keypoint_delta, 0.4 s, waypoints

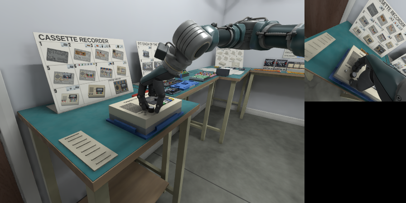R 2 176 434, 0 100 -1, -80 1 60, 28, tips 15 25 124, 23 69 125, 6 68 125, -10 40 66, -22 40 59. Base. Camera 253, 1 34 94, 100 -3 0

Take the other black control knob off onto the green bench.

R500499500491501508511501493t500506500i500493500m500493500r500500500l500500500 B500500500
